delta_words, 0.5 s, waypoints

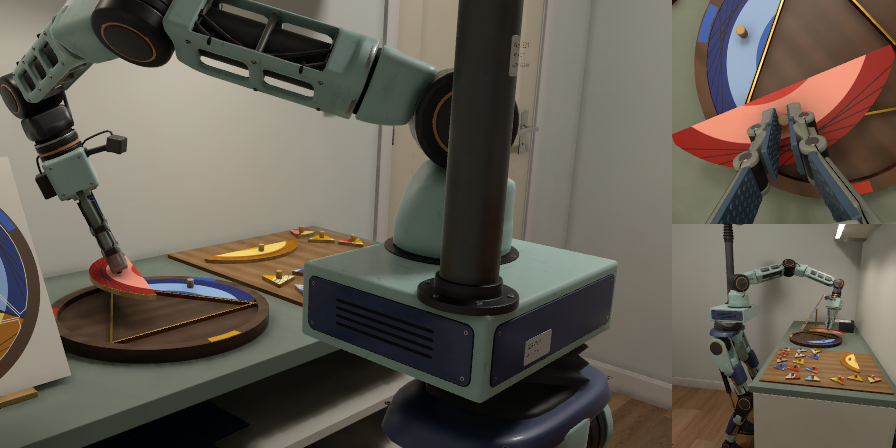R -338 320 1111, 36 92 14, 34 1 -94, 10. Base. Camera 410, 1 22 98, 100 -4 0

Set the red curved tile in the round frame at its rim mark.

R left 24 down 26 near 67 cw 11 close 4 B500500500
